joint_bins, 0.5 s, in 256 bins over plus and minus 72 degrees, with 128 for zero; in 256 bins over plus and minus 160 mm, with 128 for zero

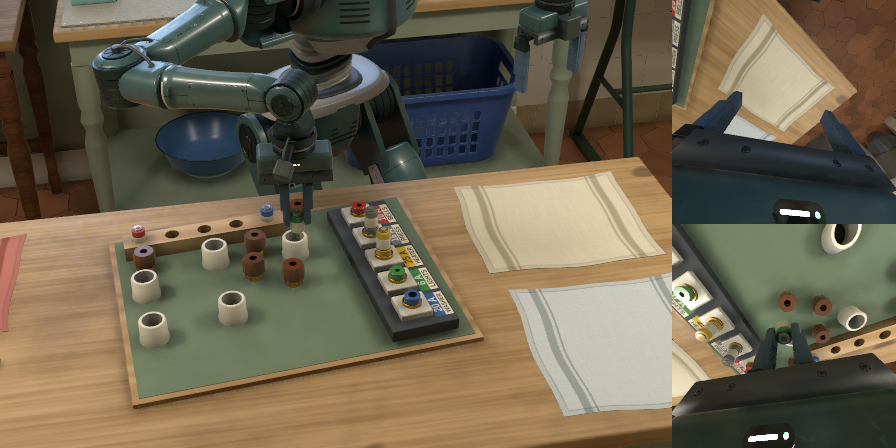R joints 71 75 -67 107 -93 97 62, 410 -387 946, -1 0 -100, -52 -86 0, 21. L joints 108 23 -91 87 -74 97 -116, 475 75 1072, 0 0 -100, 0 100 0, 110. Torso joints 372. Base. Camera 1545 -1116 1849, -67 48 -56, 59 81 -2

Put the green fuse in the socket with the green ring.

135 91 126 94 117 134 129 27 128 128 128 128 128 128 128 255 128 128 128 128
